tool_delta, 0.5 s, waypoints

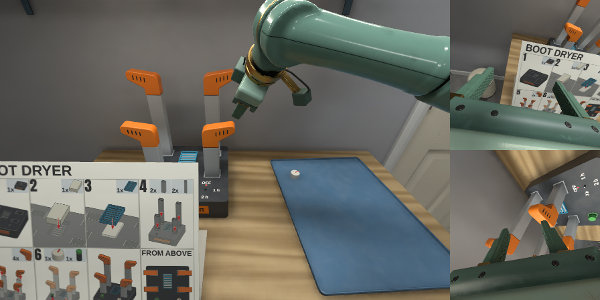R 40 180 457, -20 74 64, -39 54 -74, 56. L -461 207 163, 8 53 84, 100 0 -9, 106. Base. Head -10 34. Camera 495, 0 56 83, 100 0 0

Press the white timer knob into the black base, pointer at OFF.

R572474521507518410500 L500500500 B500500500
